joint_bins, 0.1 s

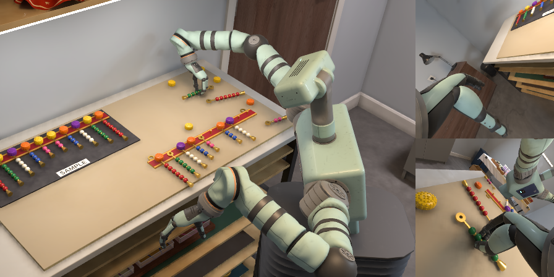R joints 105 86 -110 55 -99 141 -25, 461 -526 24, -1 0 -100, -72 70 0, 10, tips 13 28 104, 17 51 105, 3 51 105. L joints 137 111 -95 123 115 -98 87, 476 372 182, 0 0 -100, -96 -29 0, 81, tips 13 10 103, 18 -89 104, 3 -90 105. Torso joints 132. Base. Camera 485 1325 1227, -3 -79 -61, -100 -3 9

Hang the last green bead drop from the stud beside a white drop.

137 129 123 127 121 138 121 0 128 128 128 128 128 128 128 128 128 128 128 128 128 128 128 128 255 128 128 128 128 128 128 128 128 128 128 128 128 128
